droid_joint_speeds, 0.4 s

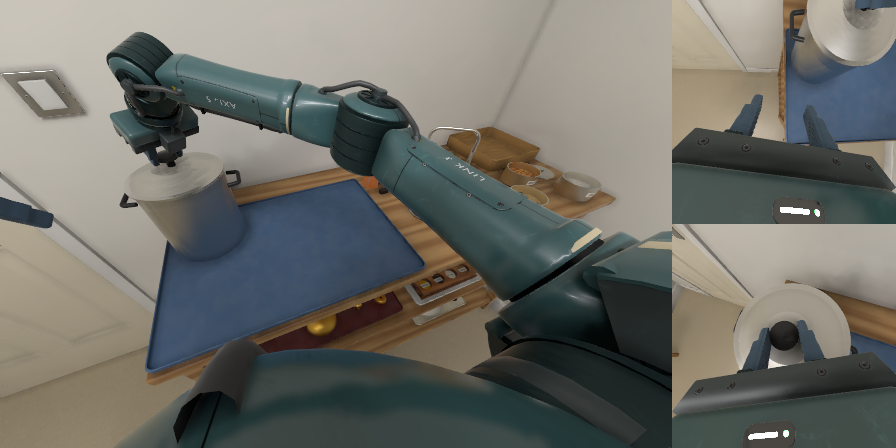R joints 96 -7 -80 51 -110 66 29, 635 139 252, 54 33 -78, 53 -85 0, 37. L joints 99 71 -73 120 -93 87 38, 453 286 275, 49 -10 -87, -20 -98 0, 58. Torso joints 406. Base. Camera 105 -30 476, 66 -26 -70, -37 -93 0

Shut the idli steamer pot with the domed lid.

[0.00, -0.01, 0.00, -0.02, 0.01, 0.00, -0.02, 0.40, 0.00, 0.00, 0.00, 0.00, 0.00, 0.00, 0.00, 0.47, 0.000, 0.000, 0.000, 0.000]
